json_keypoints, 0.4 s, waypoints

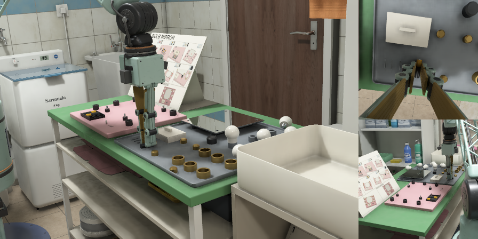R 395 -791 33, 0 0 -100, 0 -100 0, 13. Base. Camera -164 -1891 430, 50 82 -27, 84 -53 -7
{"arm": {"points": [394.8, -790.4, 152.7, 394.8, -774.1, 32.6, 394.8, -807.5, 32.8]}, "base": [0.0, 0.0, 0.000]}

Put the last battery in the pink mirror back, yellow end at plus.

{"arm": {"points": [395.5, -789.9, 166.6, 395.4, -775.8, 46.5, 395.1, -804.7, 46.6]}, "base": [0.0, -0.1, 0.000]}
